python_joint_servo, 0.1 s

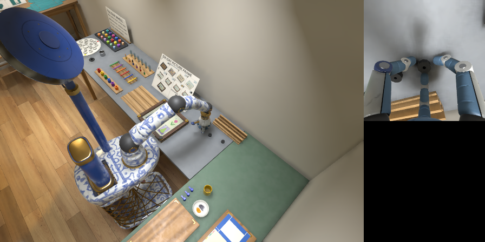R joints 7 56 8 82 -10 43 -41, 600 -12 837, -1 1 -100, 70 72 0, 39, tips 0 -27 146, 24 14 146, -24 14 147. Torso joints 584. Base. Camera -55 -665 2186, 34 48 -81, 82 -57 0
arm.servo_j([0.121, 0.978, 0.148, 1.435, -0.167, 0.750, -0.716])
arm.gripper.move(0.039)
arm.move_thumb(0.000, -0.027, 0.146)
arm.move_index(0.024, 0.014, 0.146)
arm.move_middle(-0.024, 0.014, 0.147)
torso.move(0.584)
base.move(0.000, 0.000, 0.000)

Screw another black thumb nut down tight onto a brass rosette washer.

arm.servo_j([0.120, 0.980, 0.147, 1.434, -0.168, 0.747, -0.715])
arm.move_index(0.025, 0.013, 0.146)
